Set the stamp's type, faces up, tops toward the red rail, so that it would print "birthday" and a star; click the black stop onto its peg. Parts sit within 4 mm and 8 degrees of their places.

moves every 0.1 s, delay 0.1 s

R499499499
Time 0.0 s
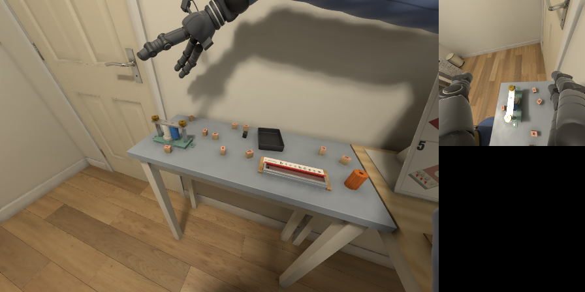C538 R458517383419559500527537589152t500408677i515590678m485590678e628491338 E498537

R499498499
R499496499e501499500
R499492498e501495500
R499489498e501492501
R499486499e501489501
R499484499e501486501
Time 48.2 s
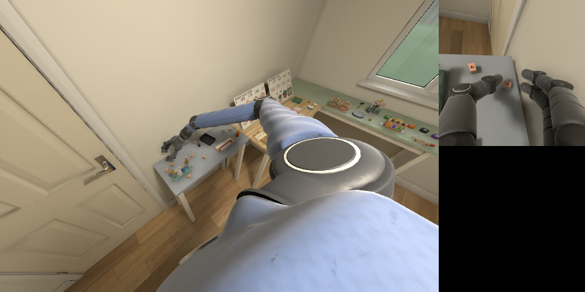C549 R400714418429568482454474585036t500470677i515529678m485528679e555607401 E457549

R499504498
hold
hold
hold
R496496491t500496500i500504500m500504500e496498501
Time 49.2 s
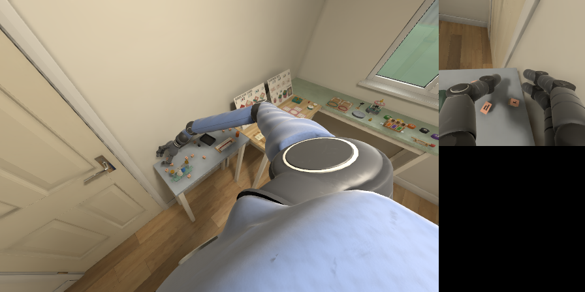C549 R393714405428567483455473585044t500466677i515532678m485532679e553610400 E457549

R497498491
hold
R500499499
hold
R500498500t500504500i500496500m500496500
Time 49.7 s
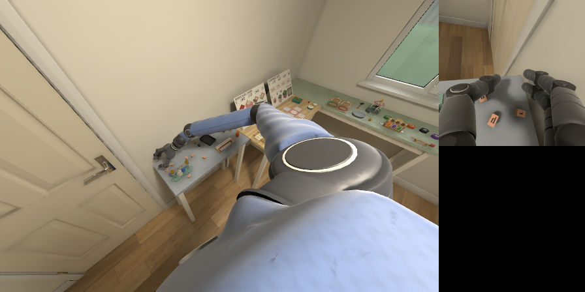C549 R392714402428567483455473585044t500466677i515532678m485532679e553611399 E457549

R503497505t500504499i500497499m500496499e498495503
R506496511t500503500i500497500e501493503
R510497519501499500500t500503499i500497499m500497499
R513498525t500501500i500499500m500499500
R512500525500499500500m500501500
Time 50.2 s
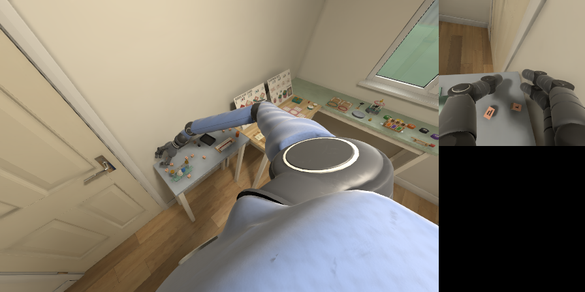C549 R395713409428567483454472584036t500470676i515529678m485528678e555608401 E457549

R511503522m500501500
R507505513
R503507505
R501504501
hold
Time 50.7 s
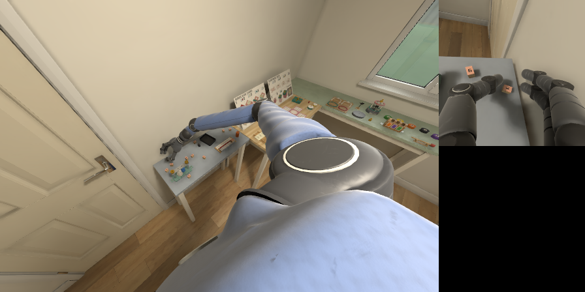C549 R399716417428567482453473584036t500470676i515529678m485529678e555608400 E457549

hold
hold
R500505499501499500500
R500512500500498500500t500503500i500498500m500498500
R500514500500498500500t500502500e488504500
R500512500e491503500
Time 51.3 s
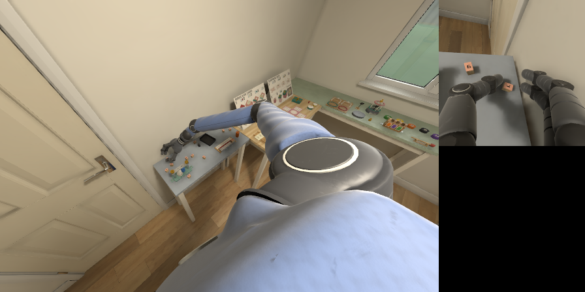C549 R399719417429567481452473583035t500471676i515528678m485528678e553610400 E457549

R500508499t500502500i500498500m500498500e494505498
R501506498i500499500m500499500e495506498
R501503499t500504499i500497499m500497499e496504499
Rt500500501i500500501m500500501e496504499
Rt500503500i500498500m500498500
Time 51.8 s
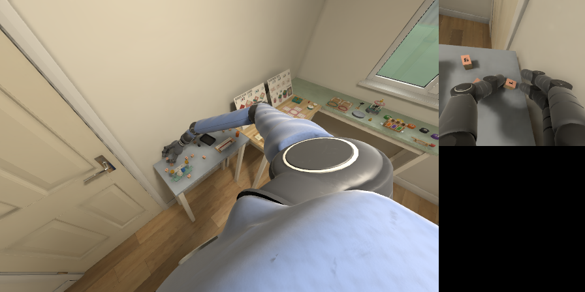C549 R400724418429567481451473583028t500475676i515525677m485525677e551611399 E457549

R499499498t500500501
Rt500503499
Rt500503500i500497500m500497500
Rt500505500i500490500m500490500
hold
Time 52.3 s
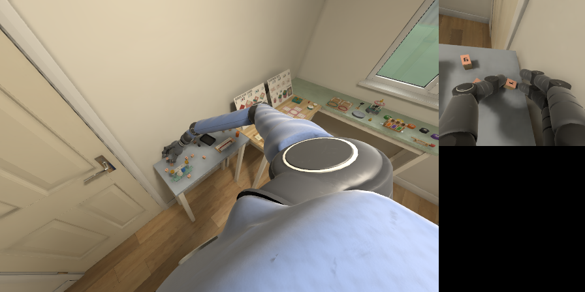C549 R399725418429567481451472583025t500477676i515524678m485524678e551611399 E457549

Rt500504500i500495500m500495500
Rt500501500i500501500m500499500
Rt500504498i500500499m500498498
Rt500505498i500498499m500496498
Ri500497499m500495498
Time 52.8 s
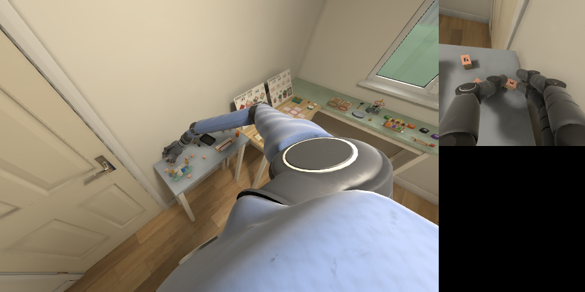C549 R399725418429567481451472583016t500480677i515517678m485519679e551611399 E457549

hold
hold
R502489499
R506478501500499500500
R516470505500498500500
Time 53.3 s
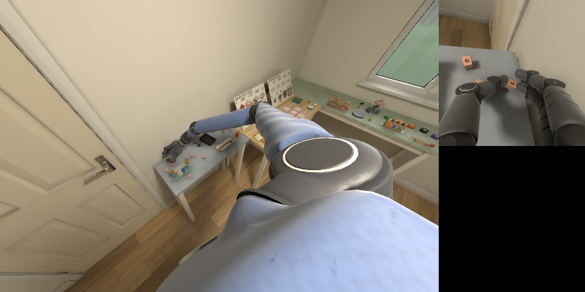C549 R400722418429567481451472583013t500481676i515515677m485519678e552611399 E457549

R527468509500497500500
R537474512499496500500
R543483515499495499500e523480504
R546491516499495499500e521482503
R547495517499494500500e521486500
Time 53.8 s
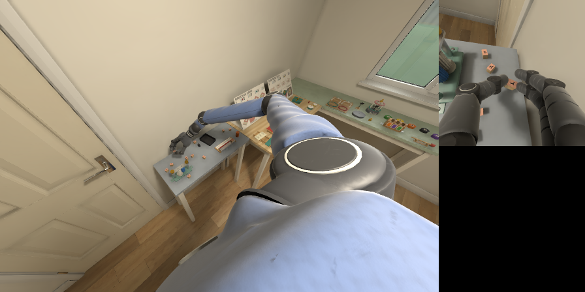C549 R418709424431568476446473580013t500481676i515515677m485519678e566600402 E457549

R549498516498494500500e519488499
R548498517498495500500e516489499
R548498517499495500500e515489499
R549498516499494499500
R548498516499494499500
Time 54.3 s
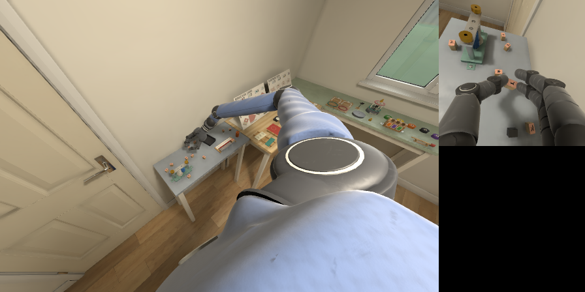C549 R445709433433567468438474575013t500481676i515515677m485519678e578592401 E457549

R547499516499495499500
R548499517499495499500
R548498517499494500500
R547498516499494500500e497491503
R548498516500495499500e497490504
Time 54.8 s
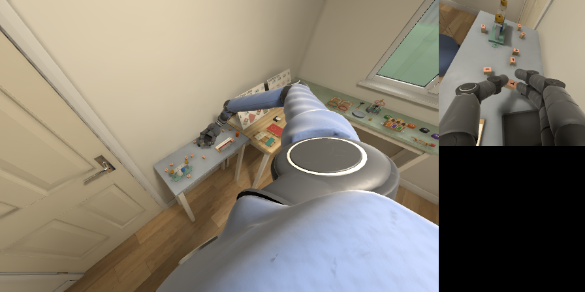C549 R474709444437567460431476568013t500481676i515515677m485519678e585585400 E457549

R548498516500495499500e493492506
R547498516499495499500
R546498516499494499500
R547498516499494499500
R547499515499495499500
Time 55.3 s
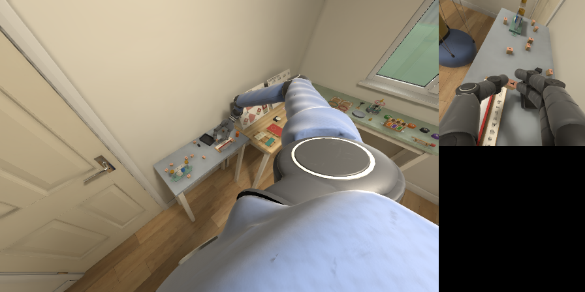C549 R501709453442567453424477561013t500481676i515514677m485519678e583580402 E457549

R546500515499495499500
R540504513499495499500
R532508511500495499500
R520510506
R510510502
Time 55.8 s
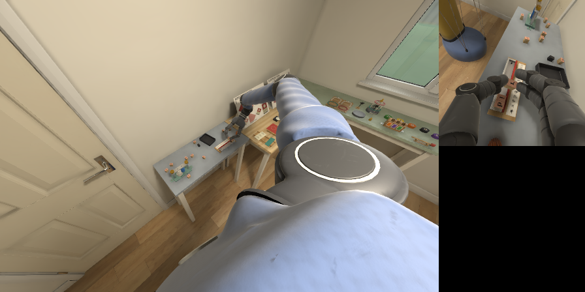C549 R521712460446566449420478556013t500481676i515514677m485519678e572582405 E457549

R504506499500499499500
hold
R499499497
hold
R500499497500500499500
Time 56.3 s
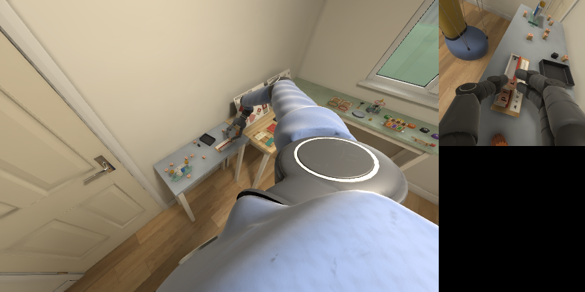C549 R522714461446567448419478555013t500481676i515514677m485519678e570584405 E457549

R499501496
R499504494500500498500
R499506495
R500507497
R500508497
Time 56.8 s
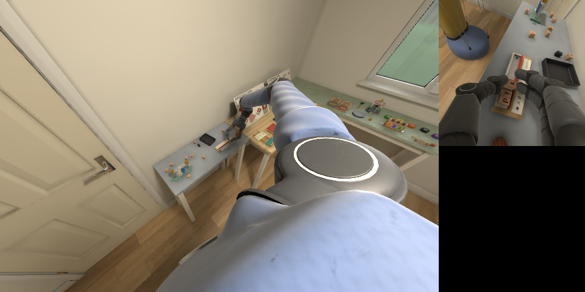C549 R522718459448567447419480555013t500481676i515514677m485519678e568586405 E457549

R500506498500500500500
R500504498
R500502498
R500500498
R499499498m500494498
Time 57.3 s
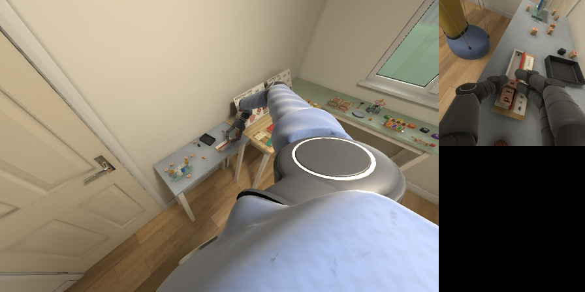C549 R522721460448567447419481555013t500482676i515514677m485519678e566589405 E457549

R500500497503500503500
R502501497506500505500
R504502497506500506500
R503501497505500505500
R502500498504501503500
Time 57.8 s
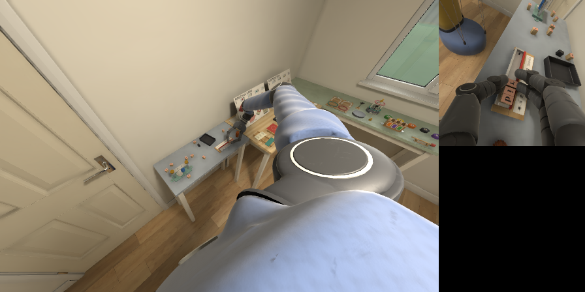C549 R522722459443567452420470552013t500482676i515514677m485519678e574589403 E457549

R503500498503501502500
hold
hold
R500499499
hold
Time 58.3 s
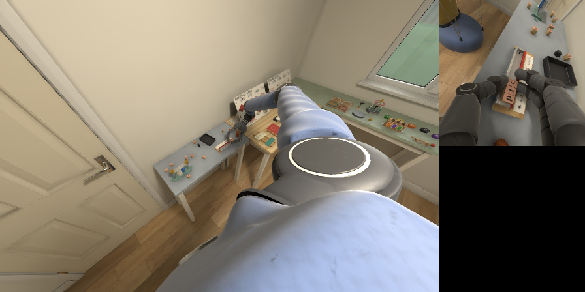C549 R523723460442567454421467552012t500482676i515514677m485519678e578589402 E457549

Rt500501500m500495499
Rm500498500
Rt500499500i500501500m500501500
Rt500498500i500503500m500502500
Rt500496500i500504500m500503499
Rt500495500i500505500m500504499
Rt500495500
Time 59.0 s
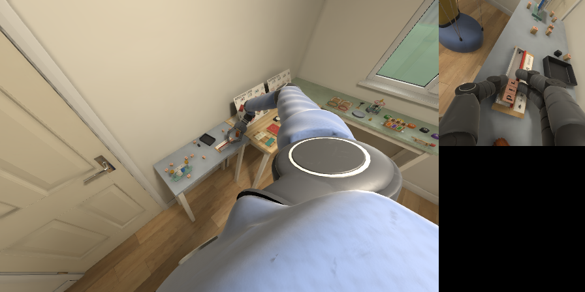C549 R523723460442567454421467552016t500481675i515517677m485521678e578589402 E457549

Rt500496500m500502500
R500497497t500493500i500506500m500503500
R498489496t500491501i500508501m500504501
R495480495500500498500t500494501
R487475489501502493500t500498501i500505501m500503500
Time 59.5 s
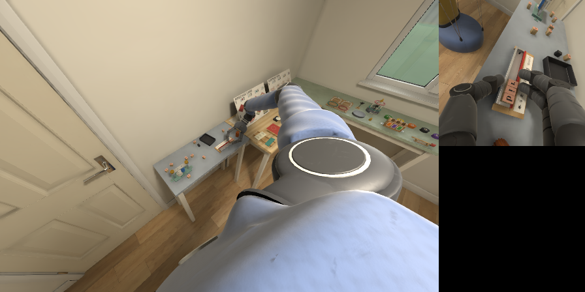C549 R523721459442567454421467552030t500472676i515523677m485526678e579588401 E457549

R478476482503503488500e521473500
R472482478504504485500
R469490477505504484500
R468495477505505484500
R468497477506506485500
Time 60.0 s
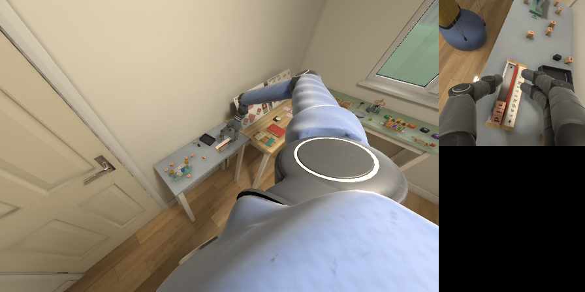C549 R511712451456581462419482556036t500470677i515528678m485529678e591575400 E457549

R468497477507506486500
R468496476508506486500e490495504
R469497475508506487500e485496506
R469498476509507488500e480500508
R469498477510507488500
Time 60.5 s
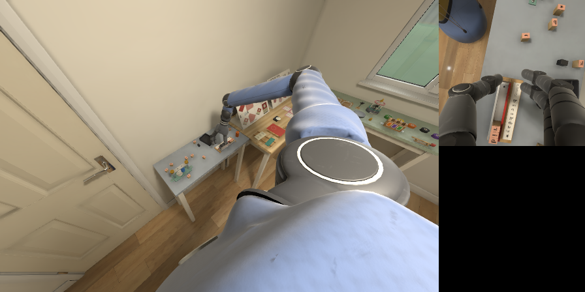C549 R493712438478595480424496565036t500470677i515528678m485529678e587571402 E457549

R468498476510507489500
R469498476511508490500
R470500476511507490500
R473503478510506492500e462507509
R477506482509505494500
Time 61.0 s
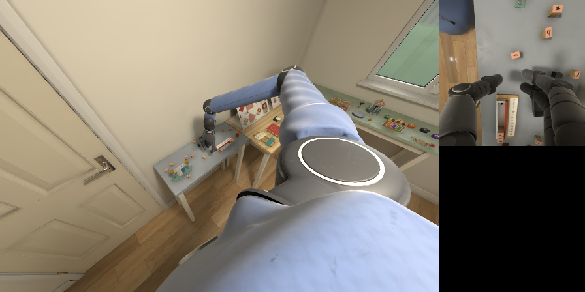C549 R478712428494600499433497574036t500470677i515528678m485529678e575574406 E457549

R485509488507504496500
R493511492504502497500
R498506496
hold
R500498498
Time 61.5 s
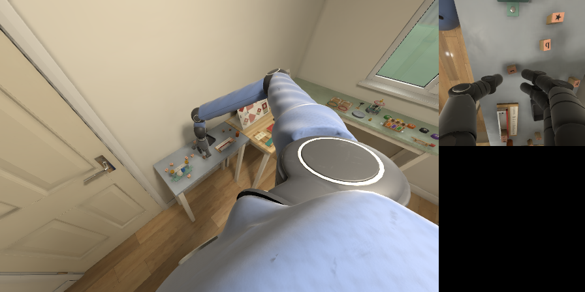C549 R471717423502600510438494578036t500470677i515528678m485529678e563577408 E457549

hold
R499500498t500501500
R499505499500501500500t500504499i500497499m500498499
R499510500500502500500t500502500i500498500m500497500
R500512500500502500500t500502500m500498500
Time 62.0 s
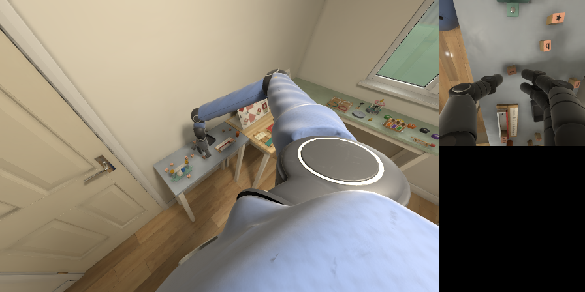C549 R471719423502600509438494578033t500472676i515527678m485528677e562579408 E457549

R500512500t500501501i500498501
R500509499t500502500i500499500
R500506499t500504499i500497499m500498500
R501503498t500501500i500499500m500500501
R500501498t500503499i500497500m500498500
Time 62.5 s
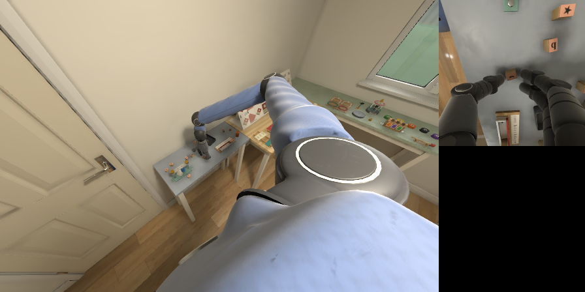C549 R471725423502600509439494579028t500475676i515525678m485526678e561582408 E457549

Rt500500501i500499500m500498500
Rt500502500
Rt500503500i500496500m500496500
Rt500505500m500490500
Rm500496500
Rt500504500i500496500m500495500
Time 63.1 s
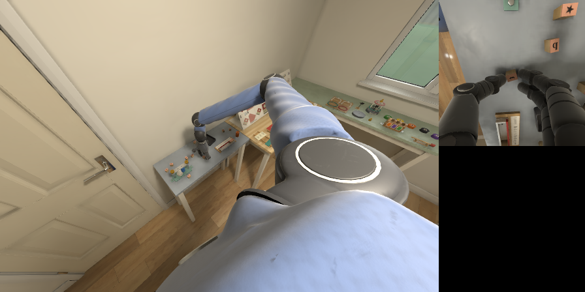C549 R470725423502600509439494579021t500478676i515521678m485522678e561582408 E457549

Rt500500501i500499500m500496500
Rt500502499i500498499m500498499
Rt500504498i500497499m500497499
hold
Rt500505499i500495499m500498500
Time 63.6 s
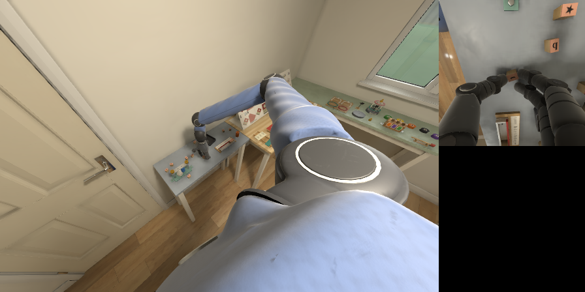C549 R470725423502600509439494579014t500481676i515520678m485515677e561582408 E457549

hold
hold
R501489500500498500500m500499500e503493501
R503481501500496501500i500494498m500498499e508488501
R506480503501491501500
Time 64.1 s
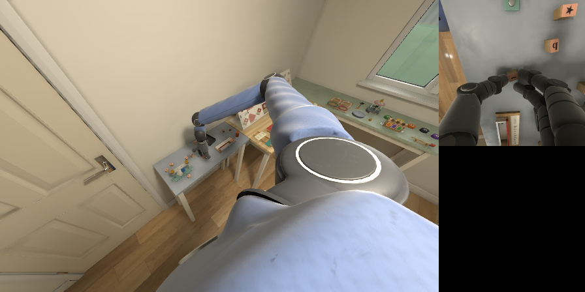C549 R471724423502600509438494578012t500482676i515520678m485514677e561581408 E457549

R508483504501486501500
R510484506500483501500
R510485507500482501500
R510485507500482501500
R511487506500482501500
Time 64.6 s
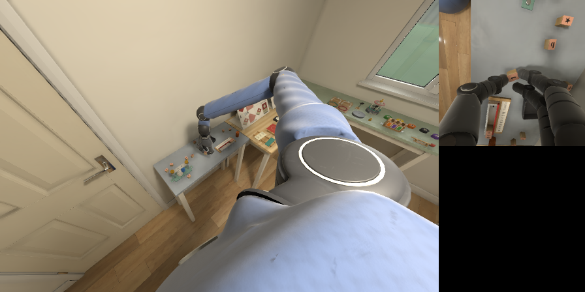C549 R475715427497599510420492560011t500482676i515520678m485512676e570574407 E457549

R510489506500482502500e517490497
R510491507500482502500
R511494506500482501500
R511496507500482501500
R510497507500482502500
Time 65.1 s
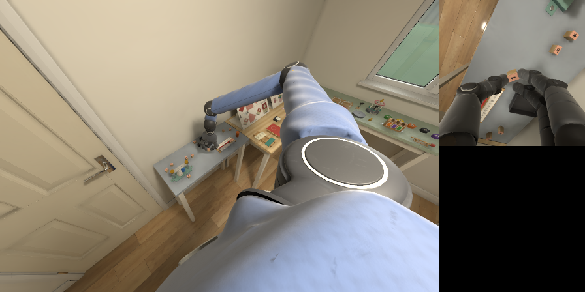C549 R481711431491599508404489525011t500482676i515520678m485512676e581569405 E457549

R511498507500483502500
R511499506500483501500
R510498506499482501500e504497499
R510498507499482501500e504496499
R510498507500482501500e504496499
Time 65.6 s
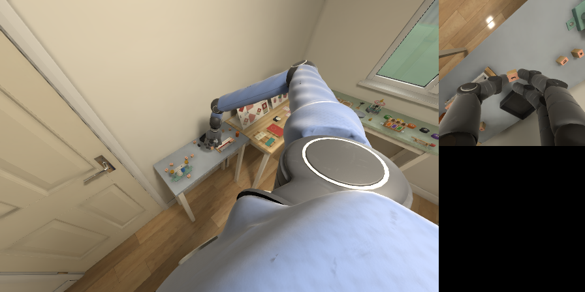C549 R487710436487599503401487491011t500482676i515520678m485512676e586566403 E457549

R511498507500482501500
R510498507499482501500
R511499506499482501500
R511499507499482501500
R510498507499482501500
